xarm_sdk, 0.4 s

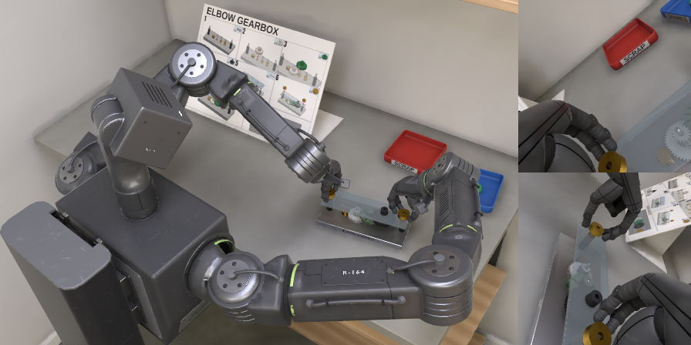R 517 -258 922, -1 -1 -100, 22 98 -1, 25, tips 14 21 104, 20 60 105, 4 58 105, -8 34 48, -18 34 44. L 473 -89 921, -1 1 -100, -96 -29 1, 27, tips 13 -19 105, 21 -58 106, 5 -58 105, -8 -34 48, -18 -34 44. Base. Camera -303 -671 1909, 51 52 -69, 66 -75 -8
right.set_servo_cartesian([516.8, -257.5, 921.5, -179.3, -0.2, 167.4])
right.set_gripper_position(265)
right.move_thumb(13.7, 21.4, 103.9)
right.move_index(20.4, 60.1, 104.9)
right.move_middle(4.0, 58.3, 104.6)
right.move_ring(-7.9, 33.8, 48.3)
right.move_little(-18.2, 33.7, 43.5)
left.set_servo_cartesian([473.0, -88.7, 921.1, 179.6, 0.4, -72.9])
left.set_gripper_position(283)
left.move_thumb(12.6, -18.7, 104.7)
left.move_index(20.7, -58.3, 105.5)
left.move_middle(5.4, -58.0, 105.0)
left.move_ring(-7.6, -34.1, 48.1)
left.move_little(-18.4, -34.0, 43.8)
base.move(0.0, 0.0, 0.0)

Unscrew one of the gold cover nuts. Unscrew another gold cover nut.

right.set_servo_cartesian([515.8, -255.8, 921.8, -179.7, -0.1, 114.7])
right.set_gripper_position(287)
right.move_thumb(13.6, 19.4, 104.0)
right.move_index(20.5, 58.7, 104.9)
right.move_middle(5.0, 59.3, 104.6)
right.move_ring(-8.4, 33.8, 52.5)
right.move_little(-17.8, 33.2, 47.6)
left.set_servo_cartesian([472.8, -88.9, 921.9, 179.9, -0.1, -125.5])
left.set_gripper_position(293)
left.move_thumb(12.7, -18.3, 104.7)
left.move_index(20.2, -59.6, 105.5)
left.move_middle(5.4, -58.5, 105.0)
left.move_ring(-8.2, -33.6, 52.8)
left.move_little(-17.4, -32.9, 48.0)
base.move(-0.1, 0.0, 0.0)
